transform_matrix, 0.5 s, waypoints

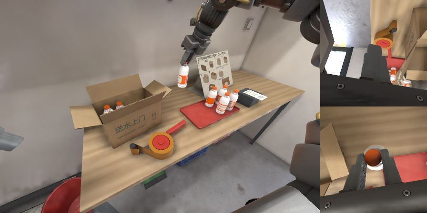R 632 -310 309, 48 12 -87, 23 -97 0, 25. L 319 191 299, -1 -50 -87, 100 -1 0, 0. Base. Head -17 38. Camera 133 -26 466, 76 -23 -61, -30 -96 0
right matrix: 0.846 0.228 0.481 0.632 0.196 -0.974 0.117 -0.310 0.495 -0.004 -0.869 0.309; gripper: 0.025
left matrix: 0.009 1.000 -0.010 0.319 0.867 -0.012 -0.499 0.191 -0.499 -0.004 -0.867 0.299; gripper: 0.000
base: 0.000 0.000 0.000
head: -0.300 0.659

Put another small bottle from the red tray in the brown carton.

right matrix: 0.818 0.327 0.473 0.630 0.284 -0.945 0.163 -0.166 0.501 0.001 -0.866 0.351; gripper: 0.000
left matrix: 0.009 1.000 -0.010 0.319 0.866 -0.013 -0.500 0.192 -0.500 -0.005 -0.866 0.299
